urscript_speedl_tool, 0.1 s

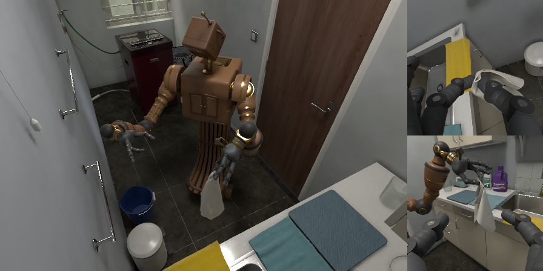R -276 770 792, 92 0 -40, -40 0 -92, 70, tips 0 -44 145, 23 102 129, 0 43 147, -23 103 129. L 46 796 636, -60 61 -52, -22 49 84, 0, tips 0 11 146, 23 -77 145, 0 -5 148, -23 -77 145. Camera 1998, -1 67 74, 100 1 0

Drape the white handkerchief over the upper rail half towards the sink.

speedl(in_tool([0.000, 0.000, 0.001, 0.00, 0.00, 0.00]), a=5) # right
rq_move(114) # right
set_thumb([0.000, 0.000, 0.000]) # right
set_index([0.000, 0.000, 0.000]) # right
set_middle([0.000, 0.000, 0.000]) # right
set_ring([0.000, 0.000, 0.000]) # right
speedl(in_tool([0.205, 0.116, 0.077, -0.25, 0.44, -0.46]), a=5) # left
rq_move(254) # left
set_thumb([0.000, 0.000, 0.000]) # left
set_index([0.000, 0.000, 0.000]) # left
set_middle([0.000, 0.000, 0.000]) # left
set_ring([0.000, 0.000, 0.000]) # left
